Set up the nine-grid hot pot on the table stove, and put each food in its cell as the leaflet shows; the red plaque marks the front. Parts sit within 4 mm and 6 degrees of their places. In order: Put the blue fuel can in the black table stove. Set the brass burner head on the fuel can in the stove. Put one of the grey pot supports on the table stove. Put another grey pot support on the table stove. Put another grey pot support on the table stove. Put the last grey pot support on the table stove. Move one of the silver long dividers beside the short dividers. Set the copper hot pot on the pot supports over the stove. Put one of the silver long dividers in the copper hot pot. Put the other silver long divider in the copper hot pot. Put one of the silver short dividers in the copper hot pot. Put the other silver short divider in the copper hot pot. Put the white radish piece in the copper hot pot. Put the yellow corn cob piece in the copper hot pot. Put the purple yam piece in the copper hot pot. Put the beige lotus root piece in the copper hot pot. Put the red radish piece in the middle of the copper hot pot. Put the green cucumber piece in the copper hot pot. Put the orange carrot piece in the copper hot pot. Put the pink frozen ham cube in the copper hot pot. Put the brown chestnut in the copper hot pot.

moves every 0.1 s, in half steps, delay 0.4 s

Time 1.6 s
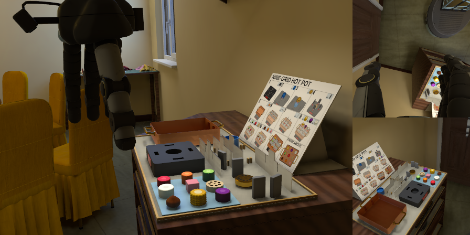C513 R472527373500600500459500591152t500408676i530590678m500590678r470590678e385391412

hold
R504502512500504500500t500503500i500497500m500497500r500497500
R512508532500510500500t500507500i500493500m500493500r500493500
R524516559500520500500t500510500i500490500m500490500r500490500
R533522581500528500500t500510499i500490499m500490499r500490499
R537526596500534500500t500509499i500490499m500490499r500490499
R542528604500536500500t500507500i500490500m500490500r500490500
R542528607500536500500t500506500i500490500m500490500r500490500
R542530607500536500500t500507500i500490500m500490500r500490500
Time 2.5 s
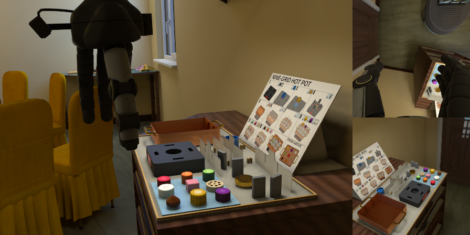C513 R476530384500600500471500596137t500418676i530579678m500579678r470579678e389391415

R541528606502536501500t500507500i500489500m500489500r500489500
R542528604503536499500t500508499i500495500m500495500r500495500
R543530605501536498500t500509499i500495500m500495500r500495500
R542530604500536500500t500509500i500496500m500496500r500496500
R542528607500536500500t500500501i500497500m500497500r500497500
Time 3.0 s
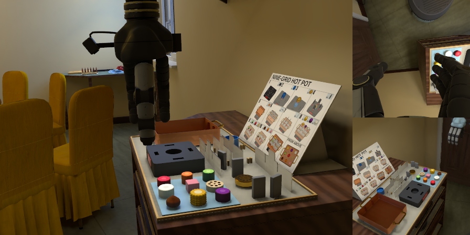C513 R486538410500600500503500600111t500429676i530563678m500563678r470563678e401392425

R542528604501536498500t500508501i500493500m500493500r500493500
R541528606501536498500t500501500i500499500m500499500r500499500
R541528606501536498500t500504499
R542530607500536500500
R542530604500536500500
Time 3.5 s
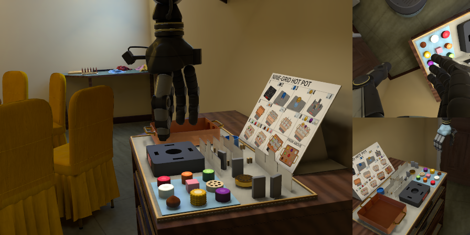C513 R499546440500600500538500592093t500438677i530555678m500555678r470555678e414396437

R542530604501536498500
R542528604501536498500
R542528604501536498500
R542528607501534498500
R542528604501534498500
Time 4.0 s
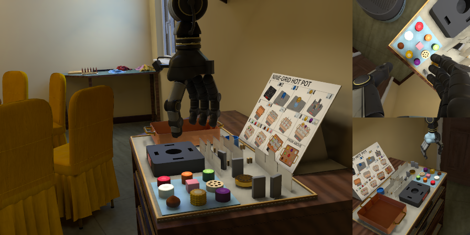C513 R508553464500600501563500577092t500441676i530556678m500556678r470556678e427403452

R542528604501536498500
R541530606501536498500
R541530606499536497500
R541530606499536497500
R542528604499536497500
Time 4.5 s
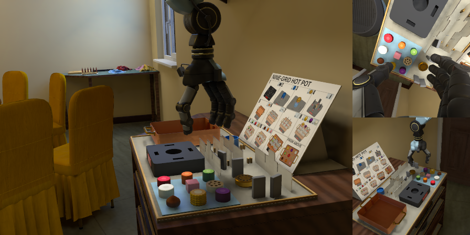C513 R520561494501600501586499550092t500441676i530556678m500556678r470556678e437412470

R542530604501536498500
R542530604501536498500
R543530605501536498500
R542528607501536498500
R542530604499536497500
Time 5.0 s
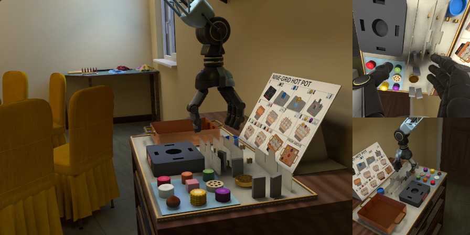C513 R531569521501600500598499520092t500441676i530556678m500556678r470556678e444425491

R542530604499536497500
R541530601501534498500
R541528598501534498500
R534524582501528498500
R525518564499522497500
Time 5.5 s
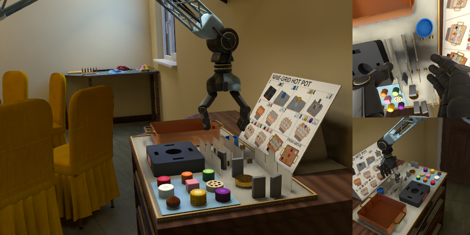C513 R542576548502600499599498487092t500441676i530556678m500556678r470556678e449444510

R515510536501512498500
R507502514
R503500499501500498500
hold
hold
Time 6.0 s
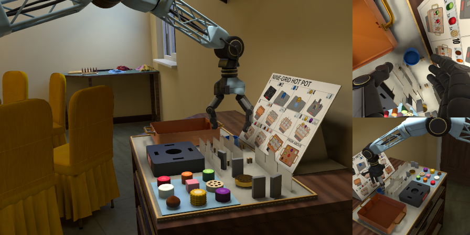C513 R548581565502600499595498468092t500441676i530556678m500556678r470556678e452463522

hold
hold
hold
R500514500t500501500i500498500m500498500r500498500
R500532500t500505500i500494500m500494500r500494500
R498544499t500508500i500491500m500491500r500491500
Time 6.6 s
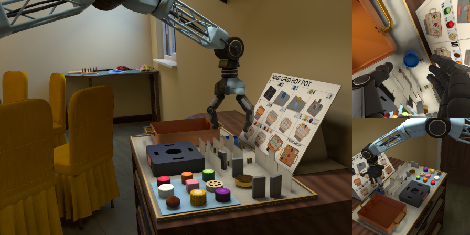C513 R548581565502600499595498469092t500441676i530556678m500556678r470556678e452463522

R500542500t500511500i500489500m500489500r500489500
R498538499t500512500i500489500m500489500r500489500
R500532500t500512500i500489500m500489500r500489500
R500518500t500512500i500489500m500489500r500489500
Rt500512500i500488500m500488500r500488500
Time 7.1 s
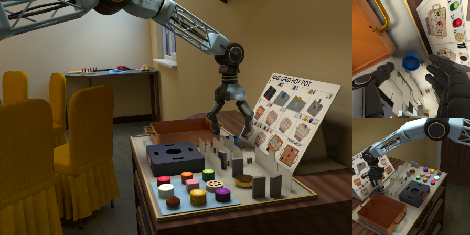C513 R548589565502600499595498469074t500449676i530546678m500546678r470546678e453467522

Rt500512500i500489500m500489500r500489500
Rt500499500i500495500m500501500r500495500
R500498500t500501499i500501500m500498499r500501500
R500484500t500506498i500500499m500495498r500500499
R500466500t500511498i500497499m500492499r500497499
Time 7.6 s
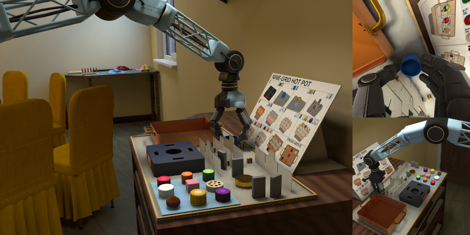C513 R548593565502600499595498469050t500462676i530531678m500535679r470531678e453470522

R500446500t500513497i500495499m500491498r500495499
R498434499m500490498
R493414496i500497499m500488497r500497499
R483404489m500486497
R458424470i500498500r500498500
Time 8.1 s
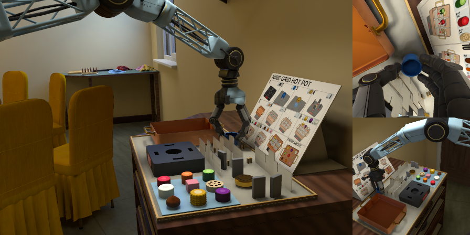C513 R548587565503600499595497469049t500465676i530527677m500537679r470527677e452466522

R433458453
R414488441e459400471
R406498439
R403506436
R403508436
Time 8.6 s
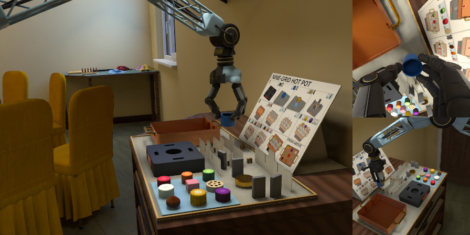C513 R538568558503600500595497469048t500466675i530525677m500537679r470524677e445445519

R403508436
R404508435
R404508435
R406510436
R420518447
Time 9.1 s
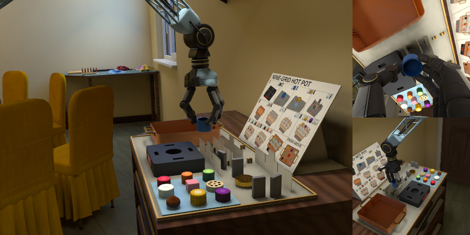C513 R514570542503600500595497469048t500466675i530524677m500537679r470524677e434424511

R440526460
R467534478
R488532492
R498520499
R502508501
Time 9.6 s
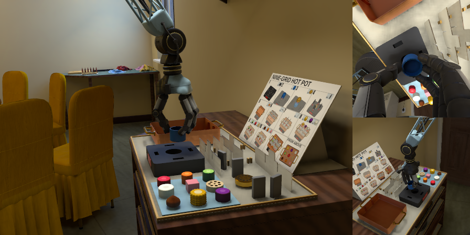C513 R495574529503600500595497469048t500466675i530524677m500537679r470524677e427413505

hold
hold
hold
R498508499499500497500
R498516499501500496500
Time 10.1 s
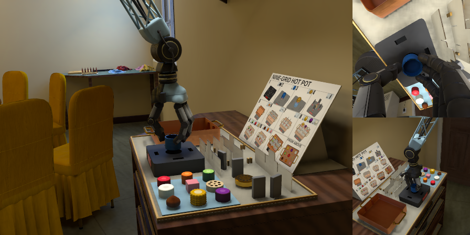C513 R493579528502600499595497469048t500466675i530524677m500537679r470523677e429415506

R498522499501500496500i500498499m500485497
R501522498
R500524500
R502524501
R500516500
hold
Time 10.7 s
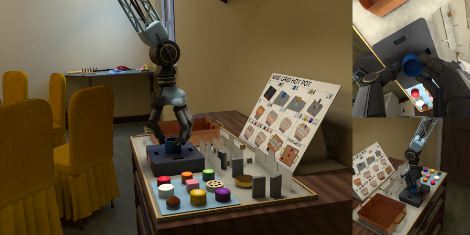C513 R493583527505600499595495469048t500466675i530524677m500537679r470523677e430417507

hold
hold
hold
R500498500t500505499i500499500m500492499
R500496500t500501500i500499500m500499500
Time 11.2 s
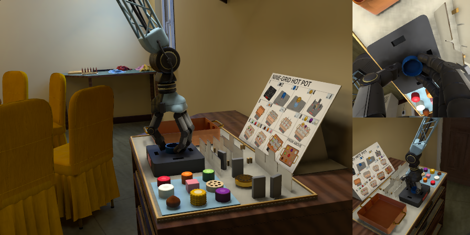C513 R493586528505600499595495469048t500466675i530524676m500537679r470523677e432419508

R500498500t500499500i500501500m500501500r500501500
R500500500i500501500
Rt500499500i500502500m500501500r500502500
Rt500499500i500502500r500502500
R500500500t500495500i500505500m500504500r500506500
Rt500492500i500513501m500506499r500513501
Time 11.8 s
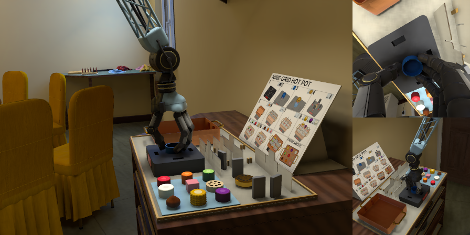C513 R493586528505600499595495469052t500464675i530525677m500539679r470524677e432419508

Ri500513501m500505499r500514501
R500498500t500499500i500506501m500498499r500506501
R501484498t500498501i500505501m500499500r500505501
R503464495t500495500i500507500m500503500r500506500
R520450480t500492500i500510500m500508500r500510500
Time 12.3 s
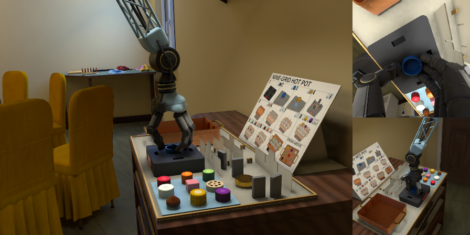C513 R493586528505600499595495469063t500458675i530536677m500544678r470536678e432419508

R542448458t500489500i500511500m500511500r500511500
R565462437499502502500t500488500i500511500m500512500r500512500
R575482425t500488500i500511500m500511500r500511500
R581500424501500503500t500493500m500506500
R582510422t500496500m500502500
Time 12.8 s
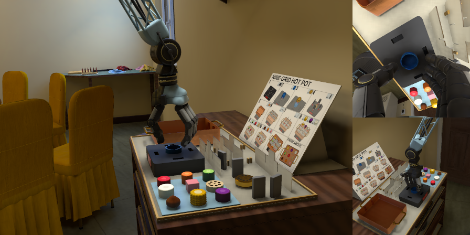C513 R499576522505600499595495469079t500449676i530549678m500552678r470549678e429415504

R582512420m500499500
R580514421500500500500
R579514423
R579516423
R578518425500502500500
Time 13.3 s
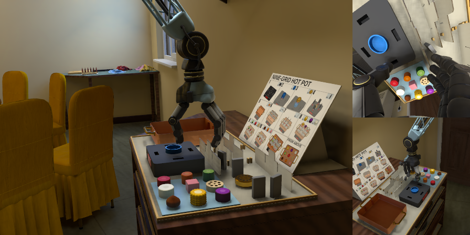C513 R518577504503600499595497468095t500440676i530558678m500559678r470557678e440421491

R573520428
R558524445500500500500
R537526465
R517518485
R506508494
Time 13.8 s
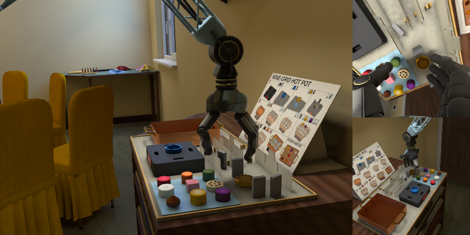C513 R539582483502600499595498468095t500440676i530558678m500558678r470558678e452433480

hold
hold
hold
R500516500500502500500t500501500i500499500r500499500
R502532501500504500500t500505500i500495500m500496500r500496500
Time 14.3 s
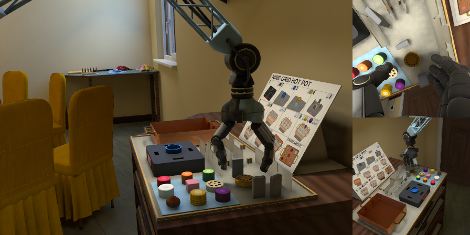C513 R543585480502600499595498468095t500440676i530558678m500558678r470558678e456438477

R504544501500504500500t500508500i500492500m500492500r500492500
R504542501t500511500i500490500m500490500r500490500
R500540500t500509500i500489500m500489500r500489500
R500534500t500510500i500489500m500489500r500489500
R498520499t500510500i500489500m500489500r500488500
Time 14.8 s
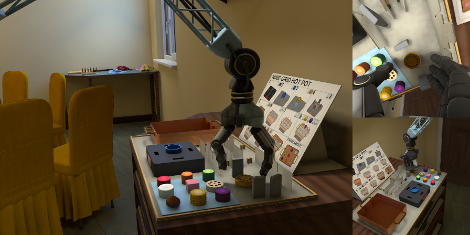C513 R544591480502600499594498466085t500445676i530552678m500553678r470552678e458442478

R500506500t500511500i500489500m500489500r500488500
Rt500512500i500488500m500488500r500488500
Rt500512500i500495500m500499500r500495500
R500496500t500499500i500495500r500495500
R500480500t500503499i500499500m500495499r500499500
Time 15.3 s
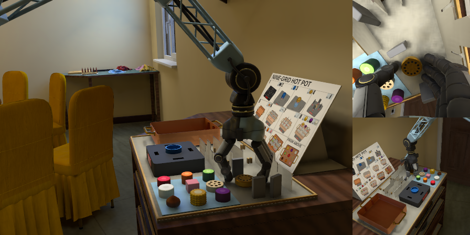C513 R544597480502600499594498466057t500458676i530537678m500538678r470537678e460446478

R497460501t500506498i500497499m500490498r500497499
R489432510t500512497i500496499m500489498r500496499
R477414521i500496499r500496499
R458414542t500512497i500496499m500488498r500496499
R439428560m500487497
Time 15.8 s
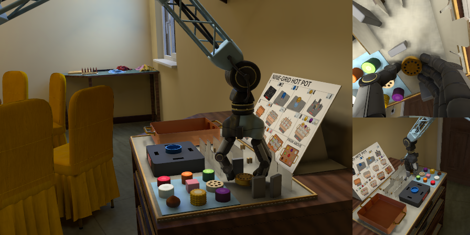C513 R543592480502600499594497466051t500463676i530529678m500538679r470529678e459443478

R423454574m500485497e448436535
R418472578
R414488580
R415494583
R415498583
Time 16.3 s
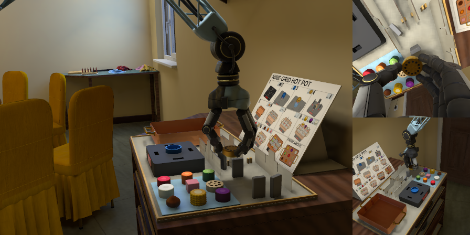C513 R532575492503600499594497466050t500465675i530526677m500539679r470524677e446426484

R414498580
R414500580
R417502579
R430510567
R445520550
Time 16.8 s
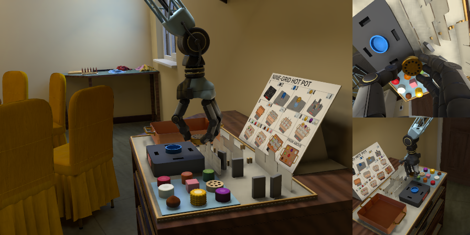C513 R507573514503600499594497466050t500465675i530526677m500539679r470524677e435416496

R471528526
R489528510
R500518500
hold
hold
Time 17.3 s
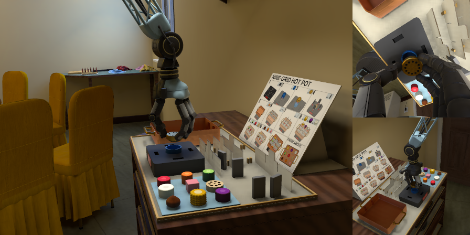C513 R493578527503600499594497466050t500465675i530526677m500539679r470524677e428414506

hold
hold
R499508502499502497500
R498516503498502496500
R498522503498500496500
R501520503
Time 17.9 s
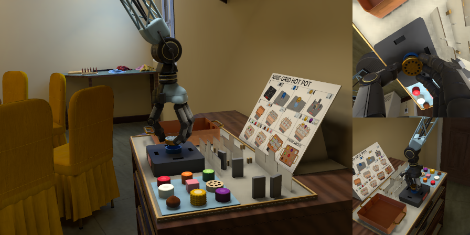C513 R494579527502600499594497466050t500465675i530526677m500539679r470524677e429415506

R500512500
R500504500
hold
hold
hold
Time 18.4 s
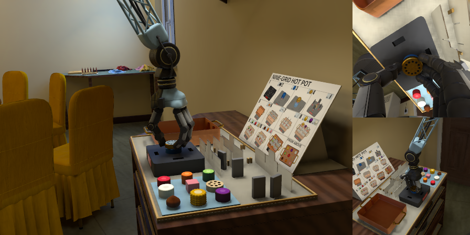C513 R493584528505600498594495465050t500465675i530526677m500539679r470524677e430418509

Rt500505499i500499500m500492499
R500498500t500499500i500499500m500499500
Ri500501500m500501500r500501500
R500500500
R500502500t500499500i500502500m500501500r500502500
Ri500502500m500501500r500502500
Rt500495500i500506500m500505500r500506500
Rt500491500i500513501m500507499r500513501
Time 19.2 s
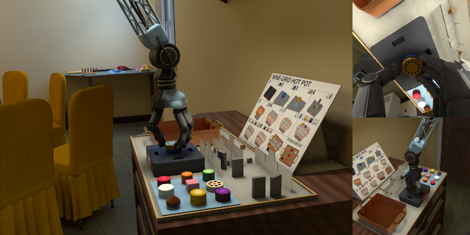C513 R493584528505600498594495465054t500463676i530526677m500540679r470524677e430418509

Rt500490500i500515501m500508499r500517501
R500494500t500493500i500512501m500504499
R498484499t500497500
R498476499m500498500r500503500
R500476500r500502500
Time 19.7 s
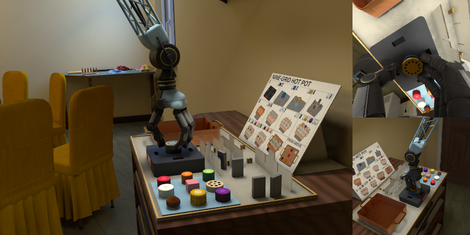C513 R493584528505600498594495465065t500457676i530536678m500546679r470534677e430418509

R502482501m500497500
R500490500
hold
hold
hold
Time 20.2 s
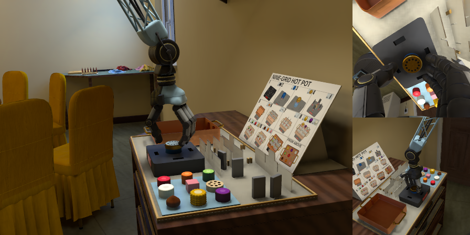C513 R493579528505600498594495465070t500453676i530544678m500547678r470544678e428415508

Rt500497501i500505501m500502501r500505501
Rt500486504i500519501m500513503r500521502
Rt500470504i500554494m500529503r500545499
Rt500460500i500562486m500532501r500567482
Rt500468497i500548484m500530497r500549482
Rt500482496i500525487r500532482
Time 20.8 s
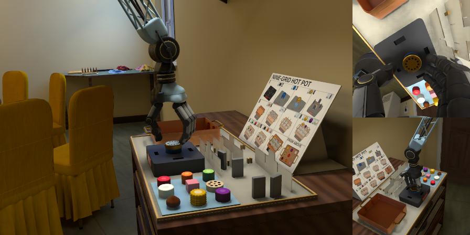C513 R493579528505600498594495465078t500449677i530551679m500550680r470552679e427415508

Rt500492497i500514489r500515489
Ri500508493r500508494
Rt500498499
R504492498500502500500t500502499i500503497m500497499
R509480494500504500500t500506500m500494500
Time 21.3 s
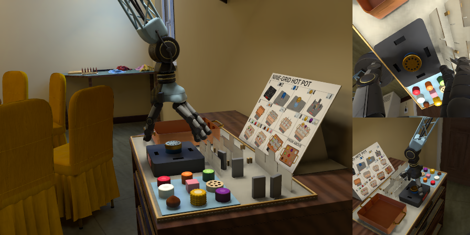C513 R493579528505600498594495465152t500409677i530619662m500589679r470622659e427415508

R523472484500514500500t500509500m500492500
R543472471500526500500t500510500m500491500
R561478459500536500500t500510499m500490499
R572486452500542500500t500508499m500490499
R576492447498546499500t500507499m500490499
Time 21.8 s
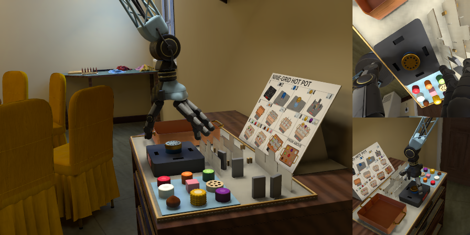C513 R495575527505600498592495461146t500414676i530624657m500583679r470625657e426414507

R577498448498546499500t500506500m500490500
R578502451498546499500t500507500m500490500
R577504448500546500500t500508500m500489500
R578504446501546498500t500508500m500489500
R577506445499546497500t500509500m500489500
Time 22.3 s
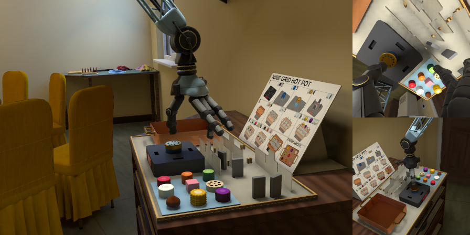C513 R515572513503600496569495428114t500427676i530624657m500565678r470625657e432418506

R573510450498544499500t500509500m500489500
R568512454498540499500t500509500m500489500
R555516464498532499500t500509500m500488500
R535518475499522497500t500509500m500495500
R517516489499512497500t500509500m500495500
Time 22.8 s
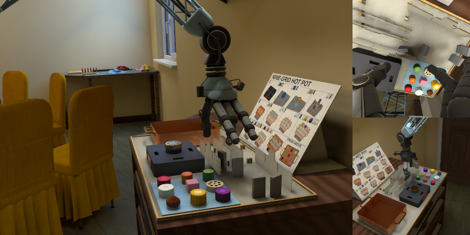C513 R532573501501600495538495408089t500438676i530624657m500550678r470625657e443430505

R506508494t500509500m500497500
R501500498t500510500m500497500
R500498500t500501500
Rt500506499i500498502m500489498r500498502
Rt500502500i500501500m500499500r500499500
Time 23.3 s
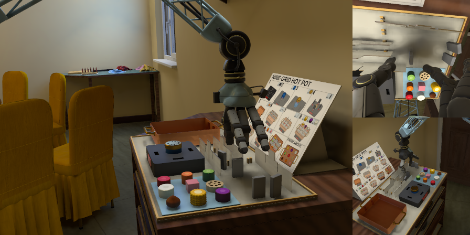C513 R541577496501600494521494402066t500450676i530624657m500539678r470625657e448438504

Rt500505500
Rt500504500r500502498
hold
R500508500m500496500
R501524498t500505500
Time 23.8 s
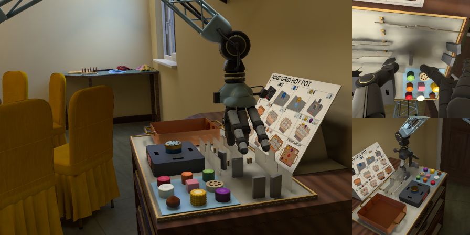C513 R541577496502600494521494402055t500457676i530625656m500535678r470621660e448438504

R503540499500502500500m500495500
R503546499t500505500m500495500
R500544500t500505500m500495500
R498536499t500505500m500496500
R498526499t500505500m500496500
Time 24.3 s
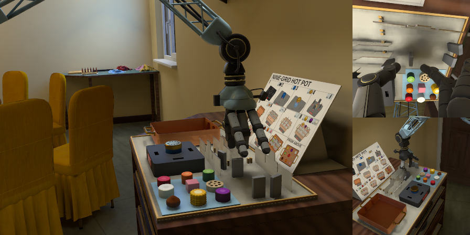C513 R541581496501600494521494402047t500462676i530625656m500533678r470622659e450440504

R500512500t500505500m500496500
Rt500505500m500496500
Rt500505500m500496500
Rt500505500m500496500
Rt500505500m500496500
